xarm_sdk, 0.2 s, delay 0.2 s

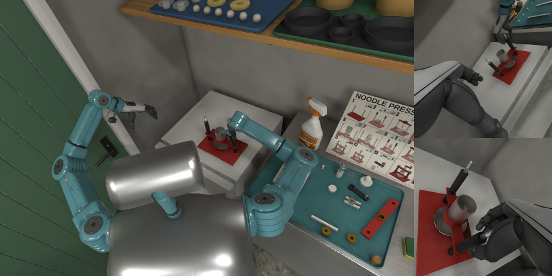R 562 -194 95, -1 0 -100, 100 9 -1, 30, tips 15 23 125, 24 68 125, 6 68 125. L 552 198 271, 0 0 -100, -50 86 0, 96, tips 15 12 123, 21 -106 124, 4 -106 125. Base. Camera -199 -162 986, 65 8 -76, -5 -99 -15
right.set_servo_cartesian([561.5, -193.8, 94.5, -179.6, 0.1, 95.1])
right.set_gripper_position(268)
right.move_thumb(14.9, 23.0, 124.6)
right.move_index(24.0, 68.3, 125.2)
right.move_middle(5.9, 68.3, 125.1)
left.set_servo_cartesian([552.1, 197.8, 271.1, -179.8, -0.1, -149.8])
left.set_gripper_position(850)
left.move_thumb(15.2, 12.0, 123.1)
left.move_index(21.2, -105.7, 124.2)
left.move_middle(4.1, -106.2, 125.3)
base.move(0.0, 0.0, 0.0)

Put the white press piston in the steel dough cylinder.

right.set_servo_cartesian([561.5, -193.7, 98.6, -179.6, 0.1, 95.1])
right.set_gripper_position(298)
right.move_thumb(15.0, 22.1, 124.6)
right.move_index(24.0, 70.6, 125.2)
right.move_middle(5.9, 70.7, 125.1)
left.set_servo_cartesian([552.2, 197.7, 271.4, -179.8, -0.1, -149.8])
base.move(-0.2, 0.0, 0.0)
